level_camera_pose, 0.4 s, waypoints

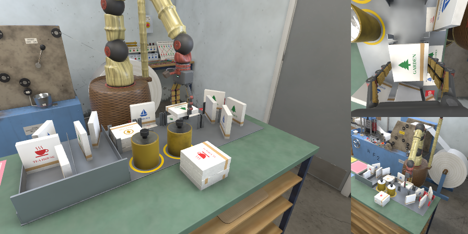R 32 352 836, 0 100 0, -53 0 85, 103. Base. Camera 456, 0 43 90, 100 -1 0
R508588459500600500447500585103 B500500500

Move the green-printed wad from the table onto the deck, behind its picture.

R508595459500600500447500585094
